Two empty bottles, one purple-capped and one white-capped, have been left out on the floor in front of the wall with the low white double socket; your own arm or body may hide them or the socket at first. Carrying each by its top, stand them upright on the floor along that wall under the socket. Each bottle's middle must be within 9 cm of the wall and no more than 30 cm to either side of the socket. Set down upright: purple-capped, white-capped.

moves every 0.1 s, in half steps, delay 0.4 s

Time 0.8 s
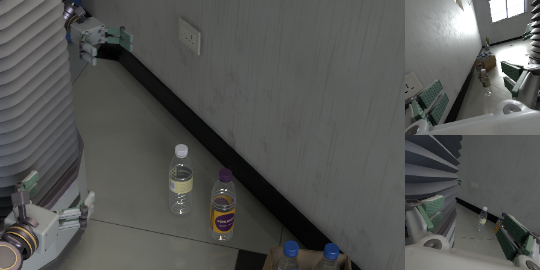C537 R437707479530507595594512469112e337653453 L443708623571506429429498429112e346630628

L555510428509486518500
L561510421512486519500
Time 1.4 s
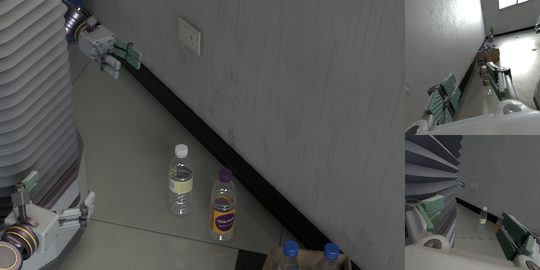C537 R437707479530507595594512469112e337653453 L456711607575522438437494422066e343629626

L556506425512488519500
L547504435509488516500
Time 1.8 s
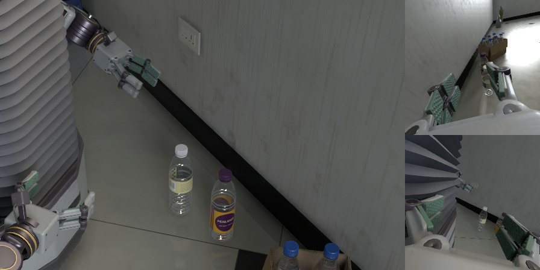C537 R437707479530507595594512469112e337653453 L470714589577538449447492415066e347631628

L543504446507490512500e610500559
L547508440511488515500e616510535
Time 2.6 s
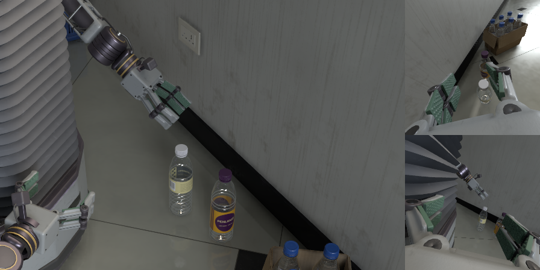C537 R437707479530507595594512469112e336653453 L490718564573560467463494407066e381634643

L556516432509486518500
L547520446509490516500
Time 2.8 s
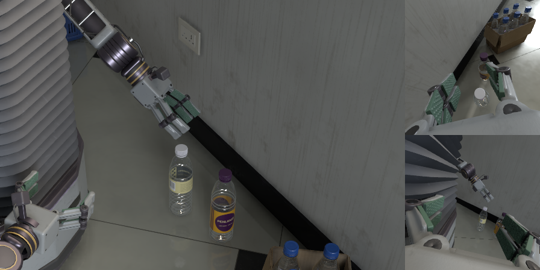C537 R437707479530507595594512469112e336653453 L497720553569568475470495405066e391643632

L535520464507492512500
L519510484
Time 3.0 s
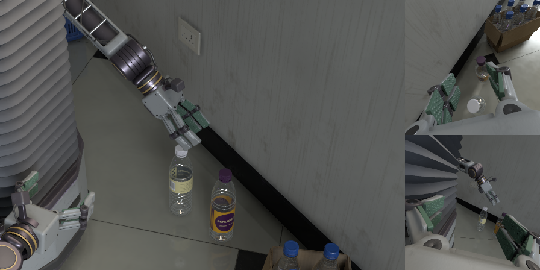C537 R437707479530507595594512469112e336653453 L504722545564574481475497403066e398647622

hold
hold
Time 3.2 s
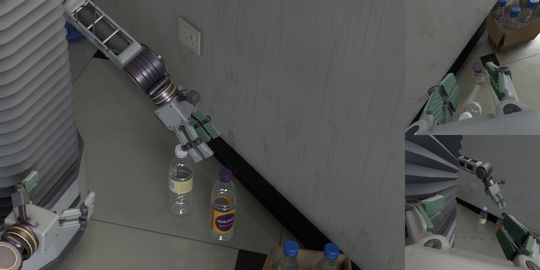C537 R437707479530507595594512469112e336653453 L508724540561578485478499402066e402649617

L498498501
hold
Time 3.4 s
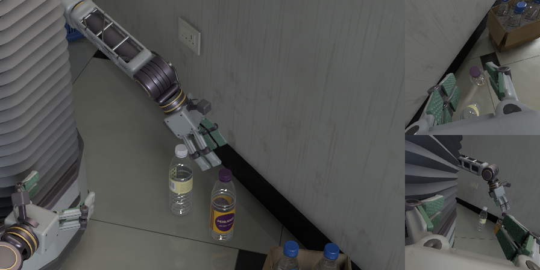C537 R437707479530507595594512469112e336653453 L512726536559580489481500402066e408650610

hold
L498496501
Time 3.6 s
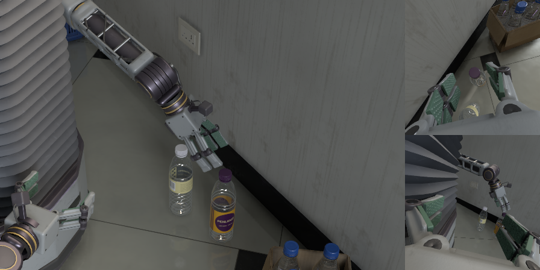C537 R437707479530507595594512469112e336653453 L512726536559580489481500402066e409651609

L498494501
hold
hold
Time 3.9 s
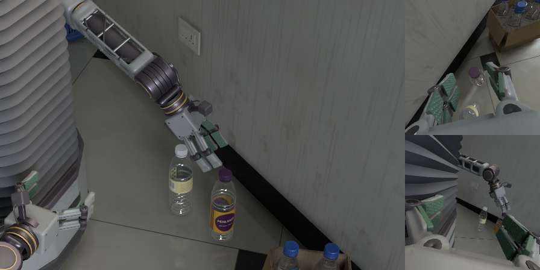C537 R437707479530507595594512469112e336653453 L512726536559580488481500402066e408651609

hold
L509512496
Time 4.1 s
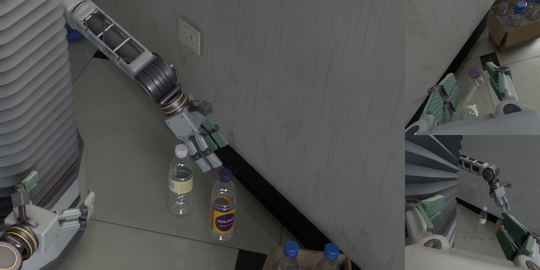C537 R437707479530507595594512469112e336653453 L512726536559580488481500402066e408651609

L519530492
L525540492
L529544492e525502460
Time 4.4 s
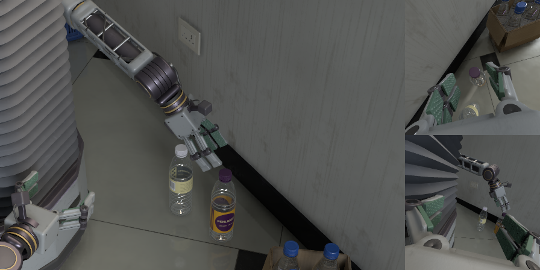C537 R437707479530507595594512469112e336653453 L512726537559580488481500402066e408651610

L526538494e521502461
L517528495
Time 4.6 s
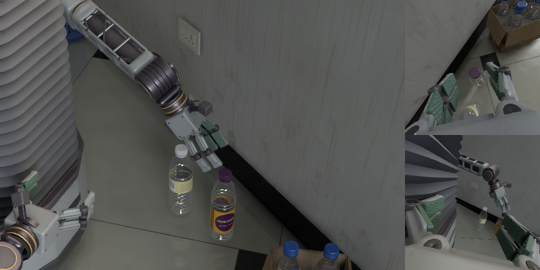C537 R437707479530507595594512469112e336653453 L513727536559580489481500402066e409651609

L508512499
L500502500
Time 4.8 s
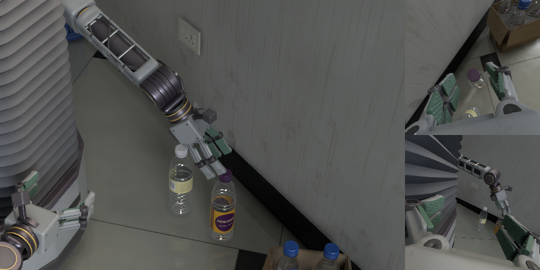C537 R437707479530507595594512469112e336653453 L516734535559580489481500402066e413651603

hold
hold
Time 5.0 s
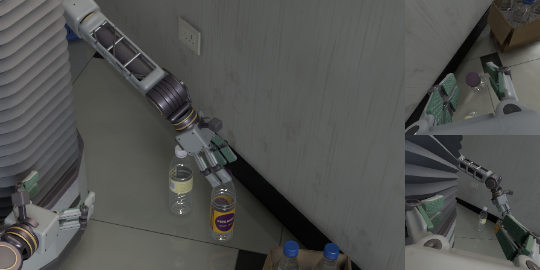C537 R437707479530507595594512469112e336653453 L519738534559580488481500402066e415651600

L500496500500500500461
hold
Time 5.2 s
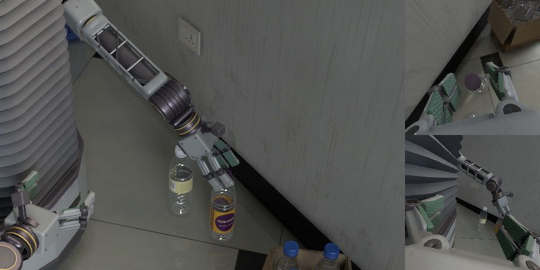C537 R437707479530507595594512469112e336653453 L520739534559580489481500402066e415651599

hold
hold
hold
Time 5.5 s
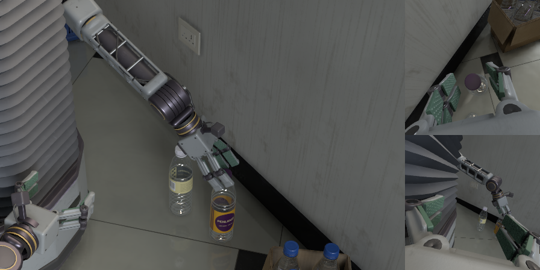C537 R437707479530507595594512469112e336653453 L520739534559580488481500402066e415651599

hold
hold
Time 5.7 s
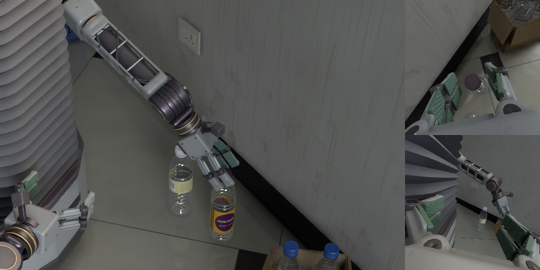C537 R437707479530507595594512469112e336653453 L520739534559580488481500402053e415651599

hold
L499480503
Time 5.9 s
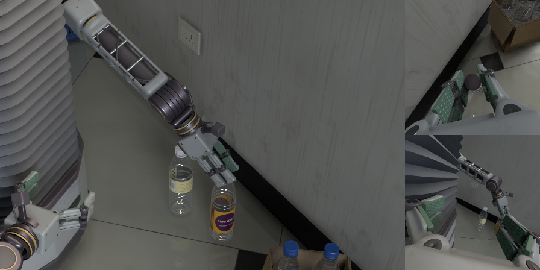C537 R437707479530507595594512469112e336653453 L520739534559580488481500402030e415651599

L500462506
L501454513
L500460517
L500476511
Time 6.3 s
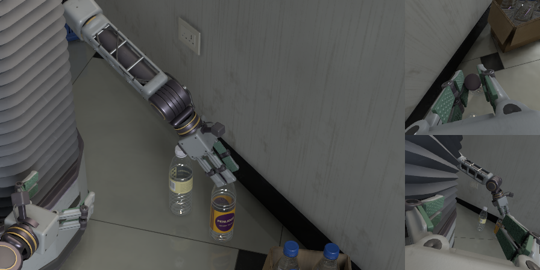C537 R437707479530507595594512469112e336653453 L520739534559580488481500402030e415651599

hold
hold
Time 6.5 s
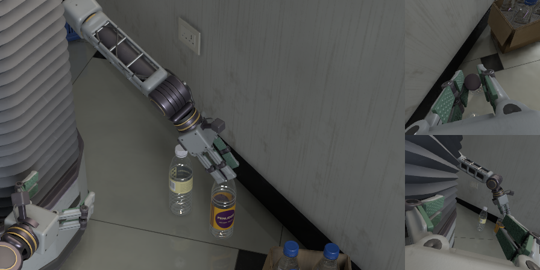C537 R437707479530507595594512469112e336653453 L520735535559580488481500402030e415651602

hold
L499494520500496500500
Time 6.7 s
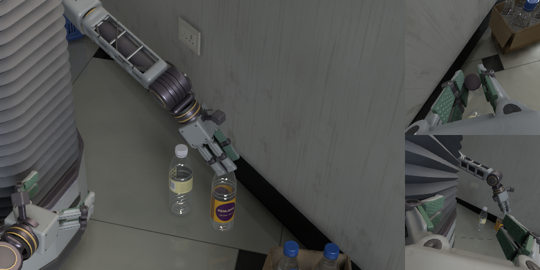C537 R437707479530507595594512469112e336653453 L520730537559580489481500402030e414650606

L500492541500490500500
L499490567500486500500e481498527
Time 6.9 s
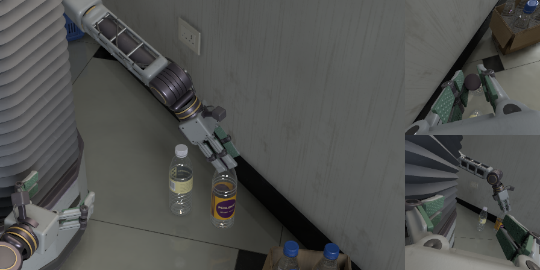C537 R437707479530507595594512469112e336653453 L520730537558580488481500402030e414650606

L499488582500482500500e475498534
L495488595500480500500e473494539
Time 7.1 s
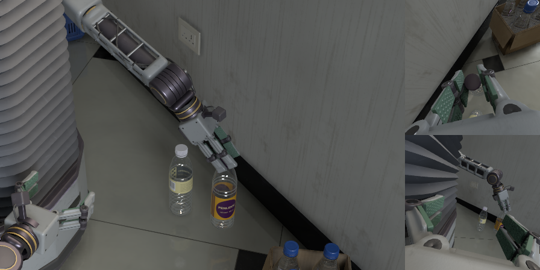C537 R437707479530507595594512469112e336653453 L520730537559580489481500402030e414650606

L492490596500478500500
L489492595499478498500
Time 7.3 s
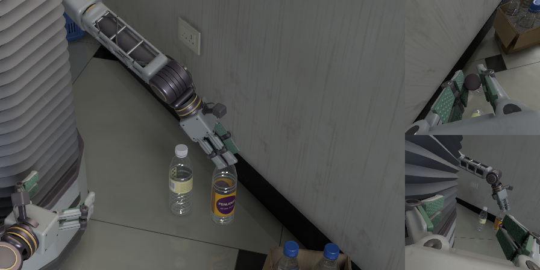C537 R437707479530507595594512469112e336653453 L520730541559580491484500401030e413650608

L485494597501478497500
L481496596502478499500e466492533
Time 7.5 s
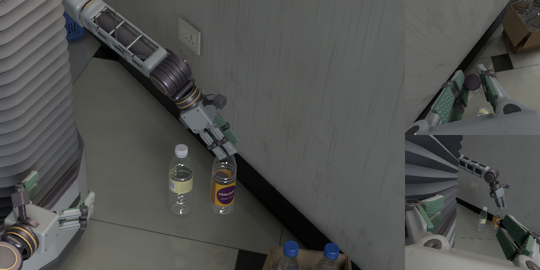C537 R437707479530507595594512469112e336653453 L520728553559581495493500400030e409649614

L478500595500478500500e466492529
L475506592500480500500e465492525
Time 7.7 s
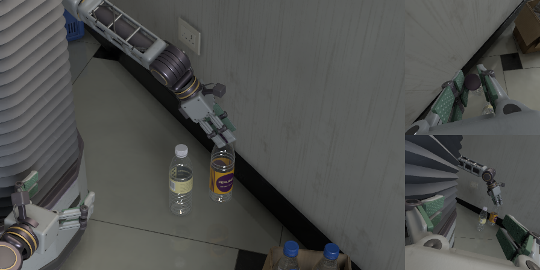C537 R437707479530507595594512469112e336653453 L519728564559581500501500400030e405648619

L474512590502480499500
L476524574502484499500
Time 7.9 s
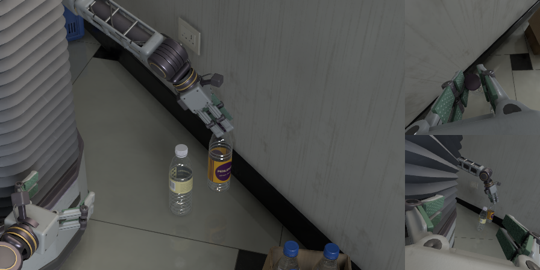C537 R437707479530507595594512469112e336653453 L517728572560580504507500400030e403647621

L481534553502490499500
L487536531500494500500
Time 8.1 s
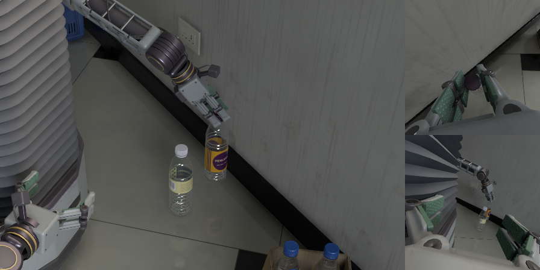C537 R437707479530507595594512469112e336653453 L515728582559580509515499401030e400646625

L496528510
L499520503
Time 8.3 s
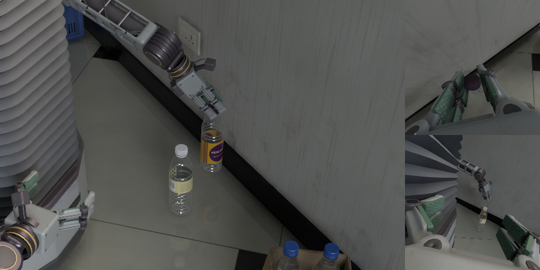C537 R437707479530507595594512469112e336653453 L512730595558580514524500403030e395645628

L498514501
L498506501
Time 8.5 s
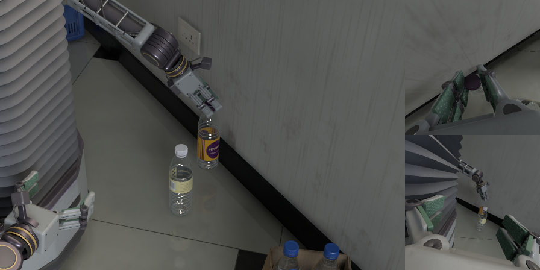C537 R437707479530507595594512469112e336653453 L510735600557580516527500404030e394645628

hold
hold
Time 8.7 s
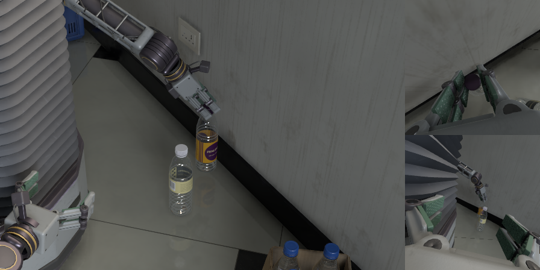C537 R437707479530507595594512469112e336653453 L509737600557580516528499404030e394645627

L499500498500500500536
hold
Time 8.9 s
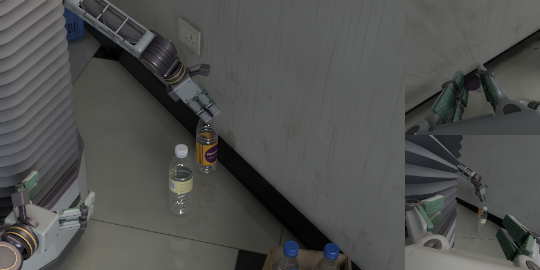C537 R437707479530507595594512469112e336653453 L509739600557580516528500404030e395646626

hold
L500496500
hold
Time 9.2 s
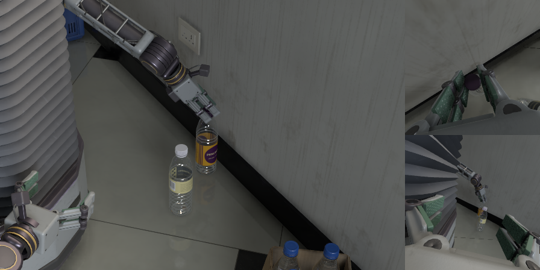C537 R437707479530507595594512469112e336653453 L509739600557580516528500404030e395646626

hold
hold
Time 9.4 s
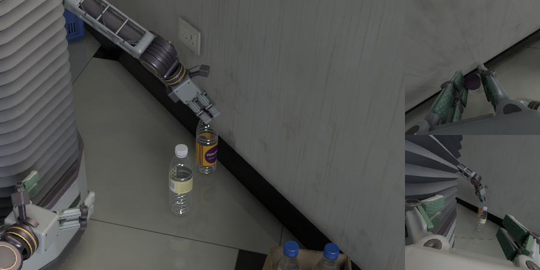C537 R437707479530507595594512469112e336653453 L509740600557580516528500404047e395646626

hold
hold
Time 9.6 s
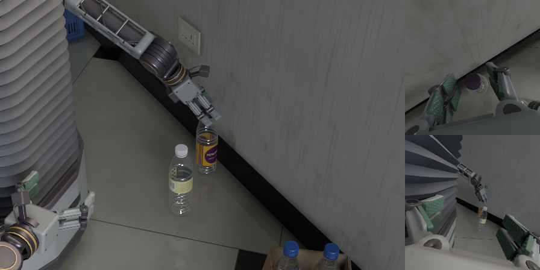C537 R437707479530507595594512469112e336653453 L509740600557580516528500404066e395646626

hold
hold
hold
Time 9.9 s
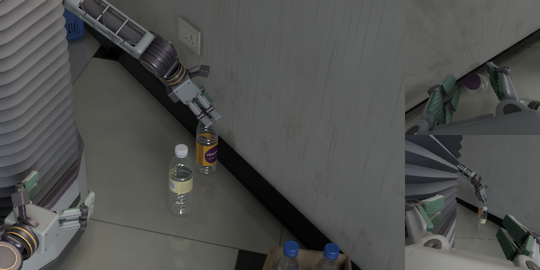C537 R437707479530507595594512469112e336653453 L509740600557580516528500404066e395646626

L490478497
L480456493e476492514
L470434484500504500500e465486525
L466426469501508502500
L466444438501516502500
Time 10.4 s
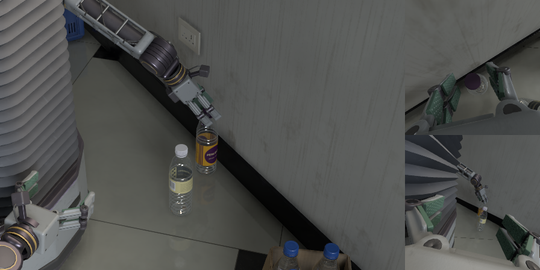C537 R437707479530507595594512469112e336653453 L509738600557580516528500404066e394646627

L469470409501524502500
L475488396500526504500e505508487
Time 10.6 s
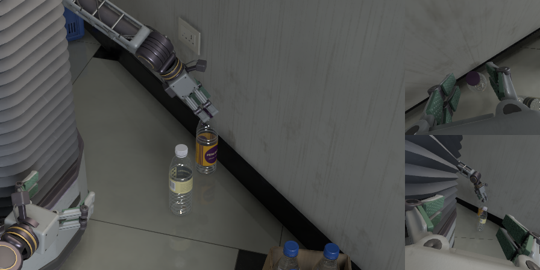C537 R437707479530507595594512469112e336653453 L505731599557580515527499404066e390644630

L478496394500526504500e512514478
L479502396499526503500e516514476
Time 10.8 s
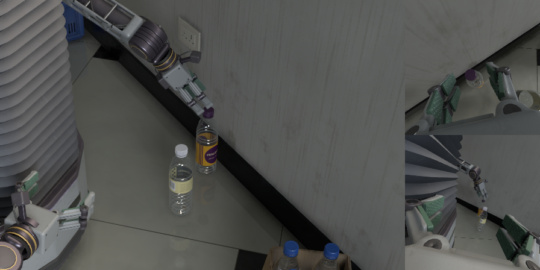C537 R437707479530507595594512469112e336653453 L503726595557581514523500403066e388643632

L480508402499524503500e518514475
L485510420499520503500e518512475
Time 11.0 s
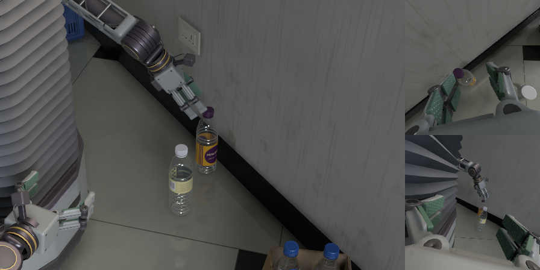C537 R437707479530507595594512469112e336653453 L499724581557582507511500401066e388643631

L489510442499516503500e514510481
L493506468
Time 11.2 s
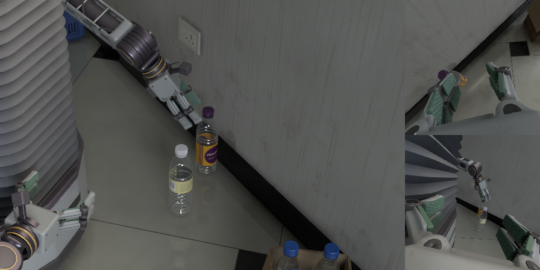C537 R437707479530507595594512469112e336653453 L496724570557582501502500400066e389645629

L498500490500504500500
hold
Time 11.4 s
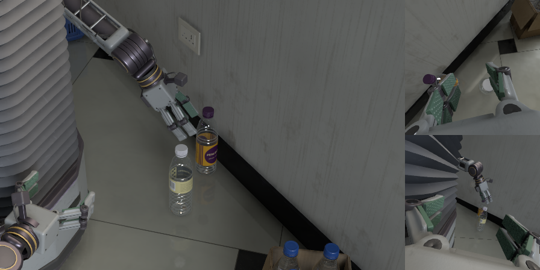C537 R437707479530507595594512469112e336653453 L495726560556583497494500400066e391646626

hold
L496512502
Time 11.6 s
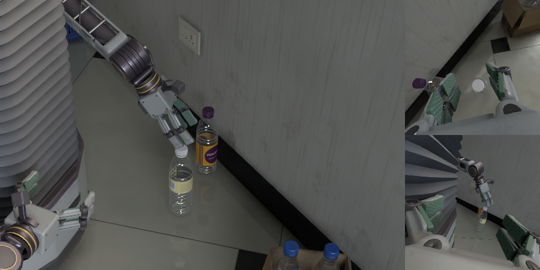C537 R437707479530507595594512469112e336653453 L494727556555583495490500400066e392647624

L494528502
L494540500
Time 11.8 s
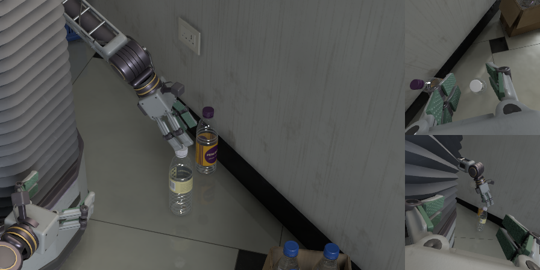C537 R437707479530507595594512469112e336653453 L494727556555583495489501401066e392647624

L496544500
L494540502
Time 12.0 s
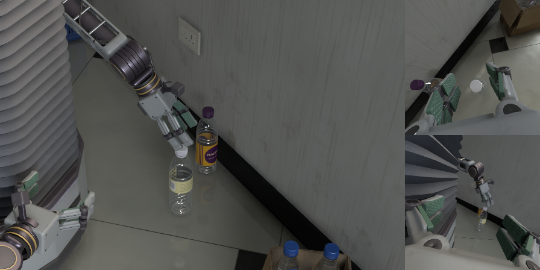C537 R437707479530507595594512469112e336653453 L494727556555583494489500401066e392647624

L496528502
L497514499
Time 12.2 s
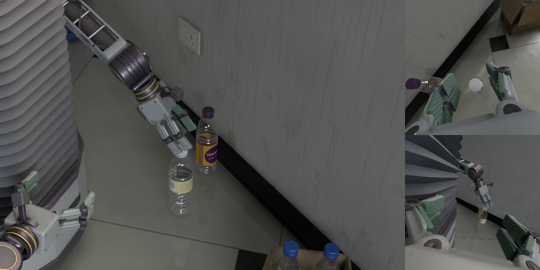C537 R437707479530507595594512469112e336653453 L494731556555583494489500401066e392647624

hold
hold
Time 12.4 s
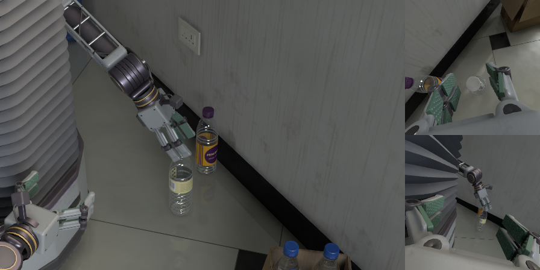C537 R437707479530507595594512469112e336653453 L493737556555583494489500401066e393648622

L499496503500500500461
hold
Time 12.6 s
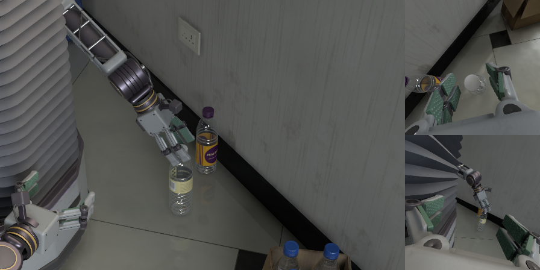C537 R437707479530507595594512469112e336653453 L493739556555583494489500401066e393648621

hold
hold
hold
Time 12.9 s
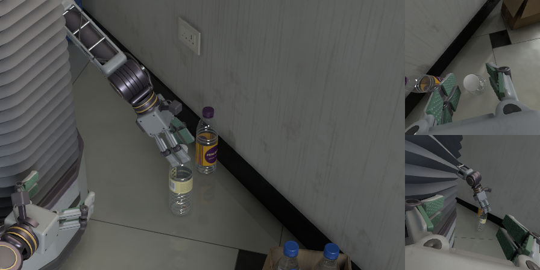C537 R437707479530507595594512469112e336653453 L493740556555583494489500401066e393649620

hold
hold
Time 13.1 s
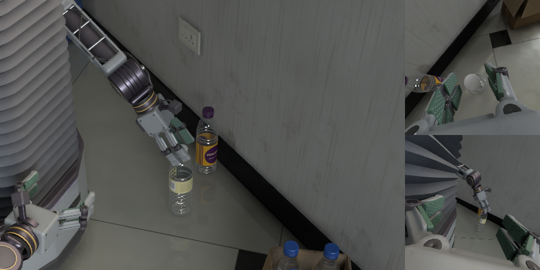C537 R437707479530507595594512469112e336653453 L493740557555583494489500401044e393649621

hold
L499480503e493498503
